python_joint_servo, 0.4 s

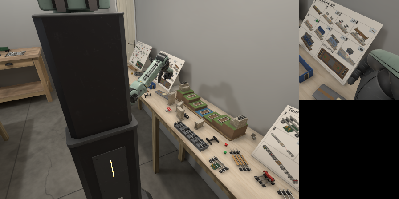R joints 67 26 95 14 -82 10, 415 -567 163, 30 11 -95, 37 -93 1, 34, tips 20 19 149, 20 92 150, 8 53 89, -13 49 79. Torso joints 713. Base. Camera -668 50 692, 79 -36 -50, -43 -90 -1
arm.servo_j([1.173, 0.457, 1.658, 0.251, -1.433, 0.182])
arm.gripper.move(0.034)
arm.move_thumb(0.020, 0.019, 0.149)
arm.move_index(0.020, 0.092, 0.150)
arm.move_middle(0.008, 0.053, 0.089)
arm.move_ring(-0.013, 0.049, 0.079)
torso.move(0.713)
base.move(0.000, 0.000, 0.000)

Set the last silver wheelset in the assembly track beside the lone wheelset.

arm.servo_j([1.300, 0.536, 1.661, 0.274, -1.556, 0.047])
arm.move_thumb(0.020, 0.020, 0.149)
